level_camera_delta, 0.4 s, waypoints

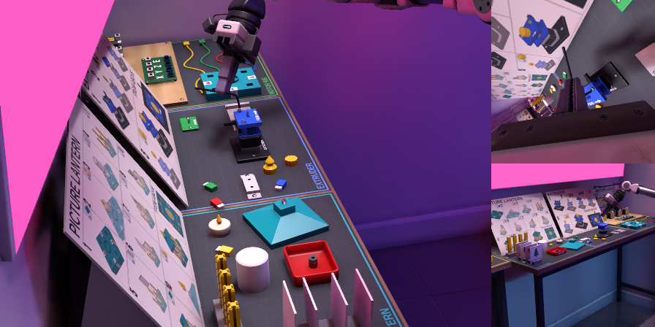R -87 641 1476, -33 73 -59, 33 68 66, 3. Camera 763, -3 48 88, 100 7 0

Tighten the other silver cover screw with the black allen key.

R498506499500499499497
